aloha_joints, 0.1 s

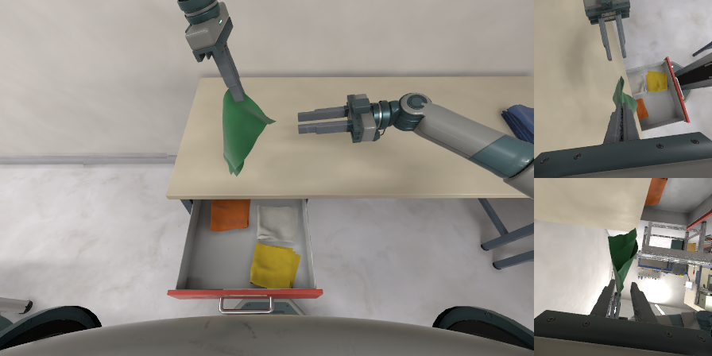R joints 57 54 -66 105 144 -41 -78, 581 -95 1114, 6 98 -18, -100 6 0, 35. L joints 117 29 -111 98 122 -68 144, 598 67 1186, -3 -27 -96, -99 10 0, 3. Torso joints 796. Base. Head 0 55. Camera 129 -1 1510, 57 0 -82, 0 -100 0
[2.047, 0.512, -1.930, 1.717, 2.128, -1.179, 2.520, 0.02, 0.988, 0.949, -1.160, 1.832, 2.519, -0.717, -1.353, 0.28, 0.796, 0.000, 0.000, 0.000, 0.001, 0.959]

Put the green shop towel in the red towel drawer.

[2.048, 0.512, -1.930, 1.718, 2.127, -1.179, 2.521, 0.00, 0.864, 0.853, -1.056, 1.843, 2.481, -0.627, -1.359, 0.28, 0.796, 0.000, 0.000, 0.000, 0.000, 0.959]
